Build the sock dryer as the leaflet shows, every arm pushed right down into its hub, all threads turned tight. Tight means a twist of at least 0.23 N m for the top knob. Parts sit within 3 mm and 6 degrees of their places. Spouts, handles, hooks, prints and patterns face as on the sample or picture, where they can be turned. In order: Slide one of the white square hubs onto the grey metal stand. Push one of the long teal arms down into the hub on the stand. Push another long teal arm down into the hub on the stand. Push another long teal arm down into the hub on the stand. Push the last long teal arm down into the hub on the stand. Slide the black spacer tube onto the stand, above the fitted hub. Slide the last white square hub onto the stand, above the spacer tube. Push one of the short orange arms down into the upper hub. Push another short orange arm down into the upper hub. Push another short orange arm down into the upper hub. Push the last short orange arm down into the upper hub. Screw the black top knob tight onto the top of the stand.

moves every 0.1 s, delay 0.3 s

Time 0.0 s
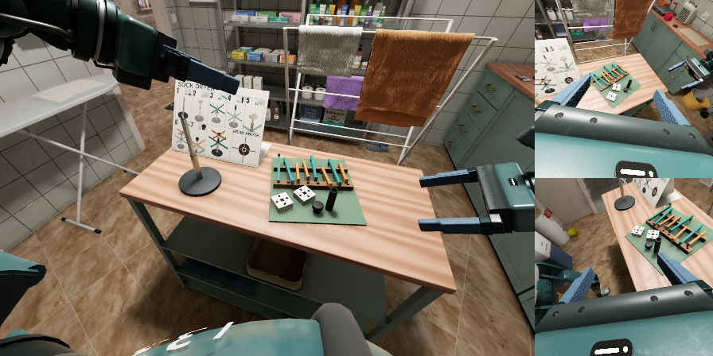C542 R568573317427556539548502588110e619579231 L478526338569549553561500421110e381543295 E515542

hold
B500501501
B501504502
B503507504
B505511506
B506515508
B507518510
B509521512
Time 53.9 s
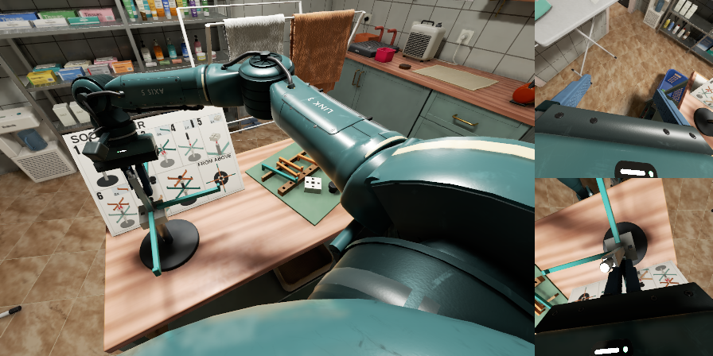C544 R428592333509597476407500463008e498533340 L356557217438564546559500580110e424516125 E457544

hold
hold
hold
R500512500
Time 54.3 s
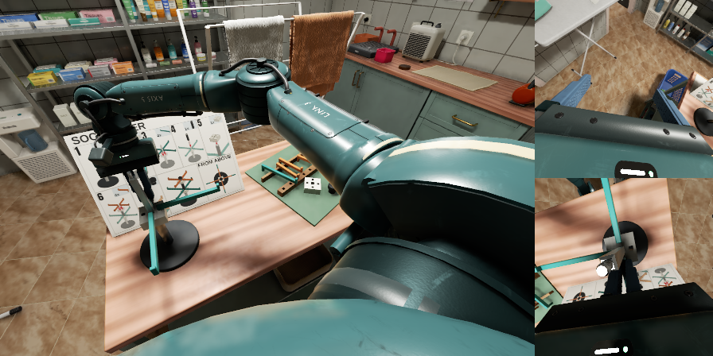C544 R428594333511597476410500457008e497535340 L356557217438564546559500580110e423516125 E457544

R501517500500500499500
R501521500500500498500
R501524500
R501526500499500498500
R501526500
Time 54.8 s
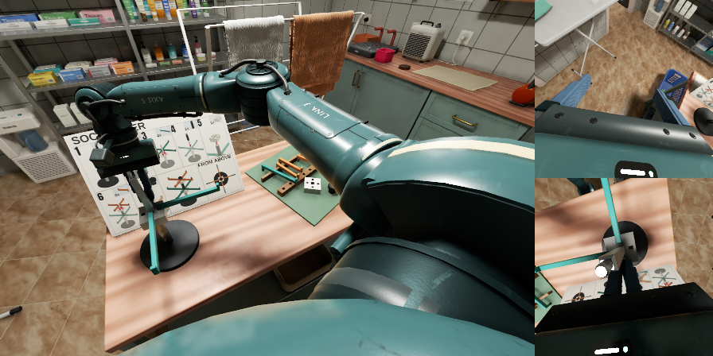C544 R428595333511596476410499457008e496536340 L356557217438564546559500580110e423516125 E457544

hold
R501521500
hold
hold
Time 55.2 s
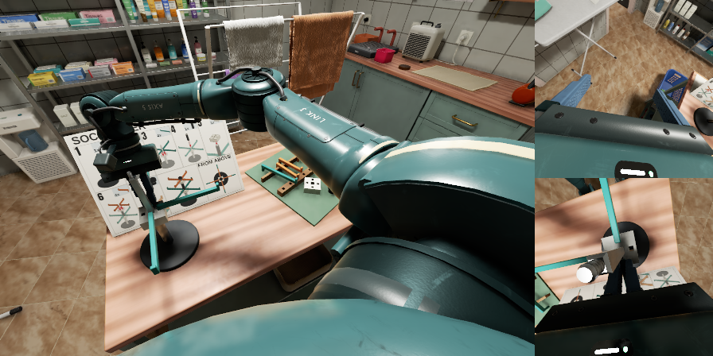C544 R427598333512596474410500457008e495538339 L356557217438564546559500580110e423516126 E457544

R501511499502500500500
R500501499503500501500
R500498500
R500496500
R500495500
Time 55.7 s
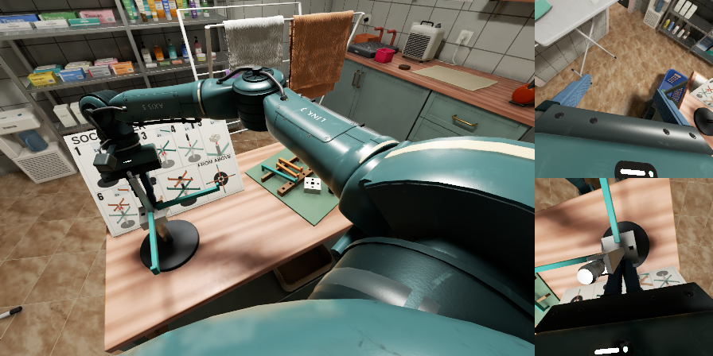C544 R428598333512596475410500457008e495538339 L356557217438564546559500580110e423516125 E457544

R500497500
hold
hold
R500505500
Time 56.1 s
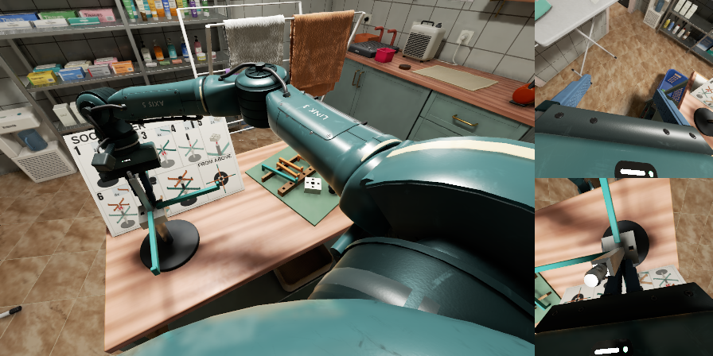C544 R428596333511597476410500457008e496536340 L356557217438564546559500580110e424516125 E457544

R500509500
R500504500
R500501500500501500511
R500500500
hold
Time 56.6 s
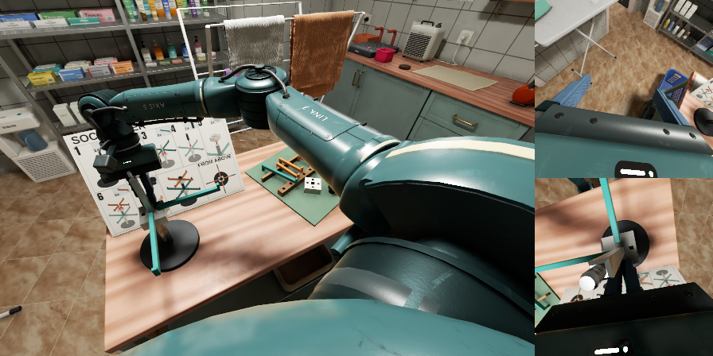C544 R428598333511596476410500457008e496537340 L356557217438564546559500580110e424516125 E457544

hold
hold
hold
R499487502
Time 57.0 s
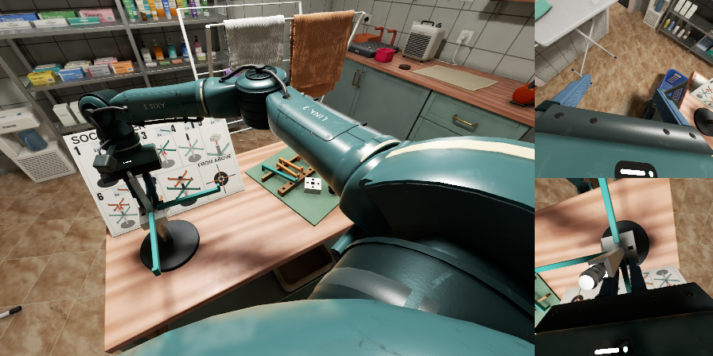C544 R428598333511596476409500458019e497537340 L356557217438564546559500580110e424516125 E457544

R498476504500502500500
R499480504500509500500
R502493504499515500500
R504498505498518500500
R506500506498519500500
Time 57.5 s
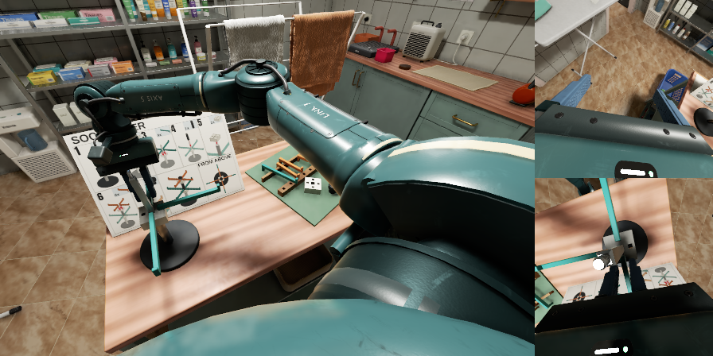C544 R428592334511596476409500459019e496535339 L356557217438564546559500580110e424516125 E457544

R509501508498519499500
R511502509499518500500
R514503511499518500500
R516504513498519500500
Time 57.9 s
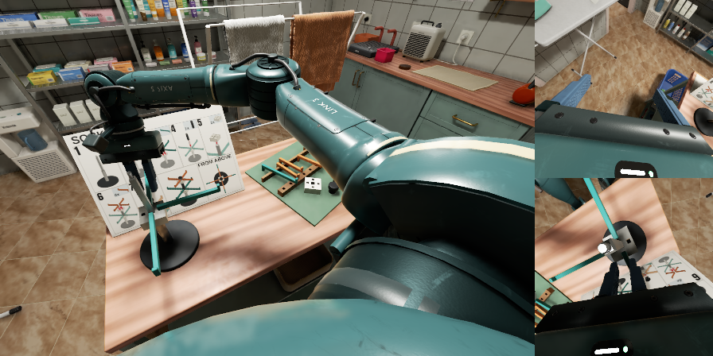C544 R429590336504596472401500484019e502534342 L356557217438564546559500580110e424516125 E457544

R517505515498519500500e527498508
R519506516498518500500e527500508
R520506517499518501500e531502507
R522507518499518501500
